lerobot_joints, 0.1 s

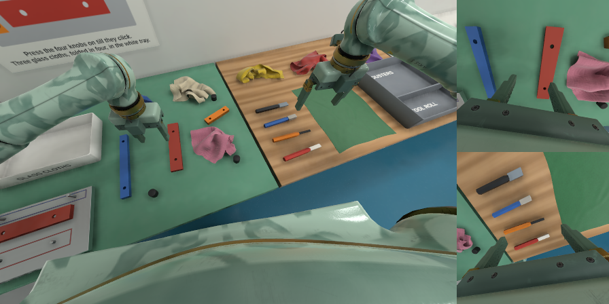R joints 80 66 -64 112 128 -124 87, 457 -340 942, 0 0 -100, 0 -100 0, 110. L joints 79 41 -73 112 118 -122 105, 457 172 885, -1 0 -100, -8 -100 0, 66. Torso joints 268. Base. Head -10 62. Camera 159 -11 1283, 46 -8 -88, -17 -99 0
{"right_j1.pos": 80.0, "right_j2.pos": 65.9, "right_j3.pos": -64.1, "right_j4.pos": 112.1, "right_j5.pos": 128.0, "right_j6.pos": -123.9, "right_j7.pos": 87.0, "right_grip.pos": 100, "left_j1.pos": 78.6, "left_j2.pos": 41.2, "left_j3.pos": -72.9, "left_j4.pos": 112.3, "left_j5.pos": 117.9, "left_j6.pos": -121.7, "left_j7.pos": 104.9, "left_grip.pos": 60, "t1.pos": 267.8, "forward.pos": 0.0, "left.pos": 0.0, "turn_left.pos": 0.0, "pan.pos": -9.9, "tilt.pos": 62.1}

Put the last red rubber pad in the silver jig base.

{"right_j1.pos": 80.0, "right_j2.pos": 65.9, "right_j3.pos": -64.1, "right_j4.pos": 112.1, "right_j5.pos": 127.9, "right_j6.pos": -123.8, "right_j7.pos": 87.0, "right_grip.pos": 100, "left_j1.pos": 75.8, "left_j2.pos": 35.6, "left_j3.pos": -73.4, "left_j4.pos": 106.3, "left_j5.pos": 112.1, "left_j6.pos": -119.5, "left_j7.pos": 107.6, "left_grip.pos": 60, "t1.pos": 267.9, "forward.pos": 0.1, "left.pos": -0.1, "turn_left.pos": 0.0, "pan.pos": -9.9, "tilt.pos": 62.0}
